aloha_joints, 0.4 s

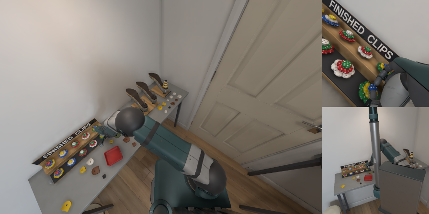R joints -64 58 90 -18 6, 342 621 29, 4 22 -97, 50 84 21, 7, tips 18 31 106, 18 61 109, 7 44 66. Torso joints 657. Base. Camera 15 174 802, 61 1 -79, 1 -100 0
[-1.118, 1.011, 1.578, -0.308, 0.109, 0.07, 0.018, 0.031, 0.106, 0.018, 0.061, 0.109, 0.007, 0.044, 0.066, 0.657, 0.000, 0.000, 0.000]

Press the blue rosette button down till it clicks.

[-1.117, 1.038, 1.563, -0.319, 0.109, 0.04, 0.017, 0.032, 0.105, 0.019, 0.057, 0.107, 0.007, 0.044, 0.067, 0.657, 0.000, 0.000, 0.000]
